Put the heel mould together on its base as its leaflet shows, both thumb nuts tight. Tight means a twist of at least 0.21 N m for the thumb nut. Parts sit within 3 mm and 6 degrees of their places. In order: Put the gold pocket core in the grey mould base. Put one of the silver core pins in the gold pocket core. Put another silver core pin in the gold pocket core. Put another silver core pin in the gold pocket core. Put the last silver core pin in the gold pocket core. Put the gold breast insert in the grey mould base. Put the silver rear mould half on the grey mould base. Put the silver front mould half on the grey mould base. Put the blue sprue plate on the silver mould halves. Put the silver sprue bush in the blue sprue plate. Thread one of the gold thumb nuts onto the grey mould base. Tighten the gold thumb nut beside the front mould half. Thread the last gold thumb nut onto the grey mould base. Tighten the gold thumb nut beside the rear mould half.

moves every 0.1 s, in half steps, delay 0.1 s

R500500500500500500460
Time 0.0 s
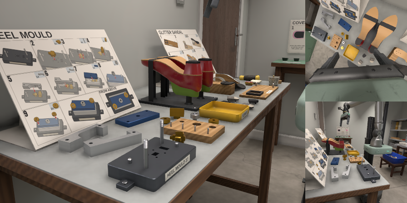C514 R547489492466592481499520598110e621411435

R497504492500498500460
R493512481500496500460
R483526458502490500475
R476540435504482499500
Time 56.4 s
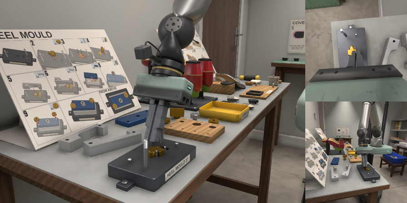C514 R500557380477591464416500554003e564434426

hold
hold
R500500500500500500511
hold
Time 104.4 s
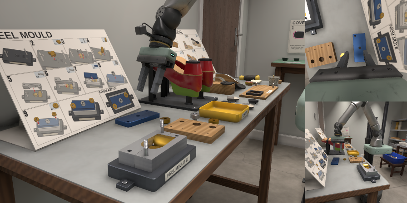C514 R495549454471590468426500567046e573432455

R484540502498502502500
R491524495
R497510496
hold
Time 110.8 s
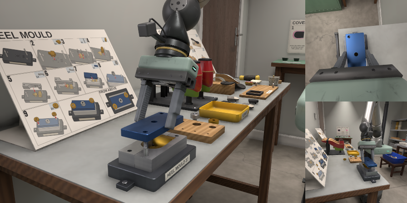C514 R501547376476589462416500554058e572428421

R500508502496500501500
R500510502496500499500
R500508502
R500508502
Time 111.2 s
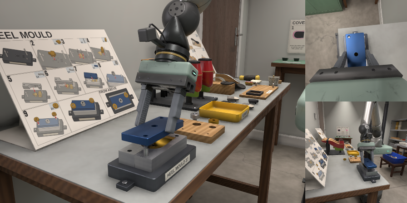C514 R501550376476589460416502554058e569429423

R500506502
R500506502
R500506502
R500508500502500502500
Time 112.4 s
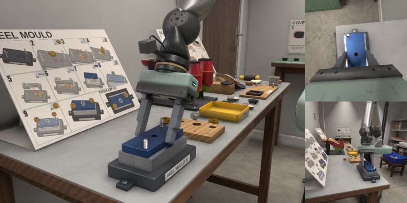C514 R501554376475589463416500554058e567431422

R500502500500500500512
R500500500
hold
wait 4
R500486500
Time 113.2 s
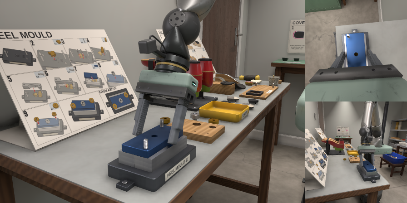C514 R501554376475589463416500554070e567431422

R503472504
R512468524
R522472549
R532480576502500498500
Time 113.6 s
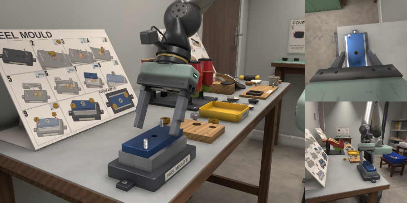C514 R503549379475589463416500554070e573427424

R541494595506500497500e534478547
R544500604506500497500
R545502606505500495500
R544504604505500495500
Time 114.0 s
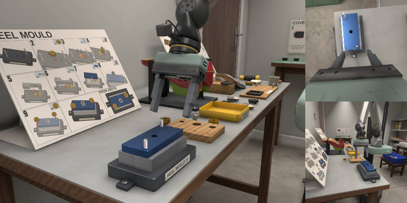C514 R512547401477591466416499554070e581422434

R544504604507500495500
R547504606507500495500
R546502604505500495500
R544504604505500495500
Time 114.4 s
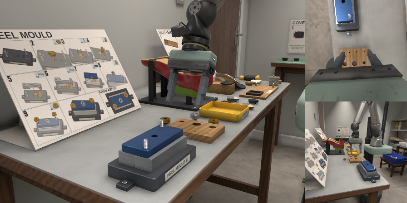C514 R522548424480593470416500554070e588420441

R541506599505500495500
R535510584
R526514565504500497500e505504530
R516518538e498506525
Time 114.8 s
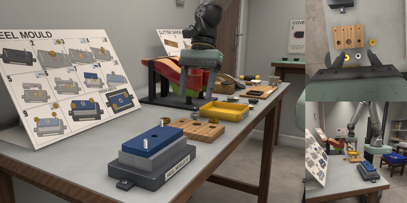C514 R531549444482594472416500554070e590420447

R507516517e492506513
R501510504
hold
R500500500
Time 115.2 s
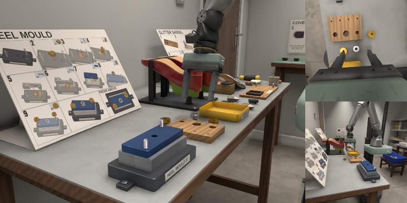C514 R532552448483595473416500554070e589420449

hold
hold
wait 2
R497516494500500500472
R493534491
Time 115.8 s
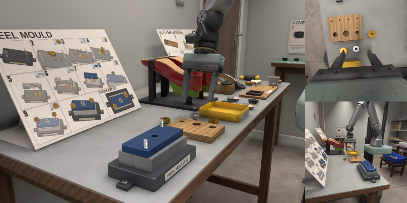C514 R532553447483595473416500554068e588421449

R492544487
R492544487
R495534491
R495520495
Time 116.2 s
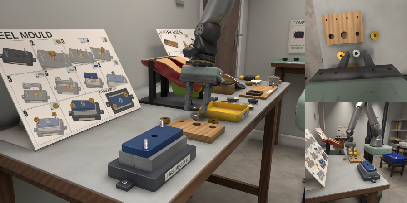C514 R530562445483595473416500554042e581426453

R498508498
hold
hold
hold
R500500500500500500460
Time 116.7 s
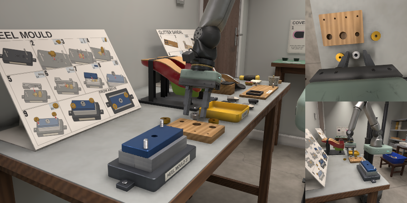C514 R530563444483595473416500554042e580427454

R500500500500500500460
R500500500500500500475
hold
R500492500
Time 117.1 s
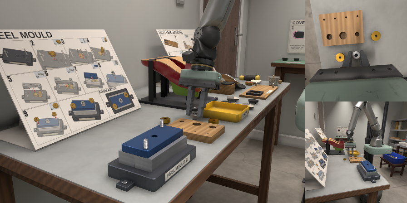C514 R530563444483595473416500554024e580427454

R500476500
R499452494
R493424483
R483420458
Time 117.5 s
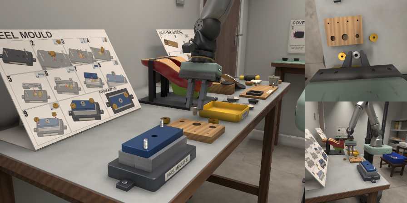C514 R529553443483595473416500554024e587421447

R471438430
R459462407
R455480394
R455490390e479506469
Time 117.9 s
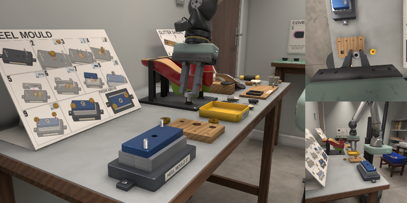C514 R521543424483595474416500554024e589418435

R453494390
R453494390
R454494388
R455494390
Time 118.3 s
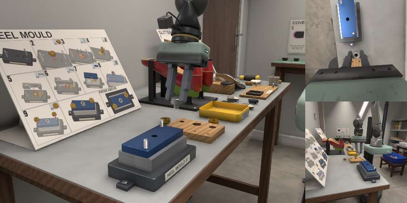C514 R511542399483595474416500554024e582421426

R455494394
R459500405
R468510422
R478518449
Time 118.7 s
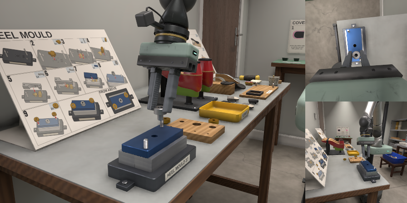C514 R502543378483595474416500554024e575426415

R490518477
R497514496
R500506500
hold
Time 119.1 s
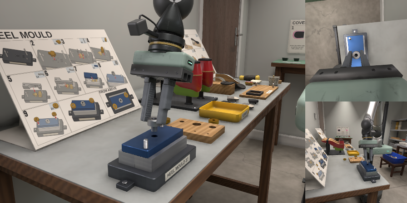C514 R501546375483595473416500554024e573428413

hold
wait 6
R500502502
R500506502
R500510500
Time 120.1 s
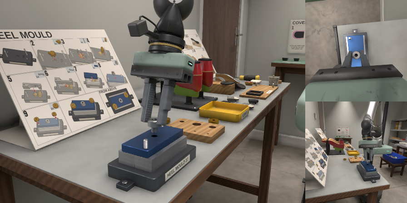C514 R501546375483595473416500554024e573428413

R500512500
R500510500
R500510500
R500510500
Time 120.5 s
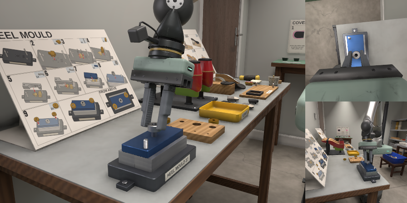C514 R501549375483595473416500554024e571429413

R500510500
R500510500
R500510500
R500508500
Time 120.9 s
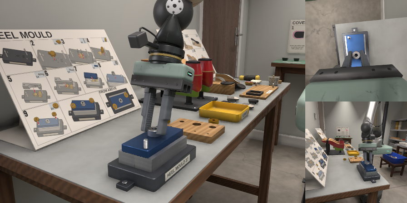C514 R501551375483595473416500554024e570430413

hold
hold
R500502500500500500516
R500500500
hold
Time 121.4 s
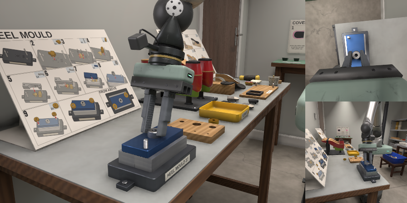C514 R501551375483595473416500554040e570431413

hold
hold
hold
R500486500e507494507
R503472504500494500500e514488512
